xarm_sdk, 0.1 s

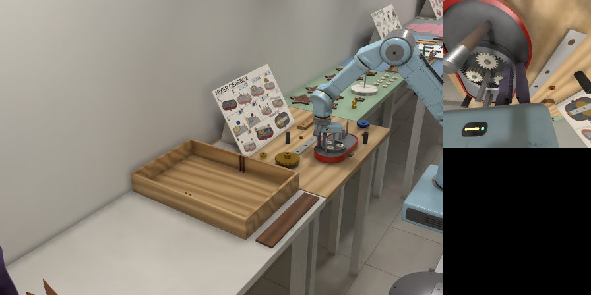R 553 92 898, -1 -1 -100, 89 45 -1, 7. Base. Camera -121 1568 1702, 56 -70 -46, -79 -61 -4
arm.set_servo_cartesian([553.1, 92.2, 898.0, -179.3, 0.2, 117.1])
arm.set_gripper_position(86)
base.move(0.0, 0.0, 0.0)

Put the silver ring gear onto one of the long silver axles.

arm.set_servo_cartesian([553.1, 92.2, 898.0, -179.3, 0.2, 117.6])
arm.set_gripper_position(207)
base.move(0.0, 0.2, 0.0)
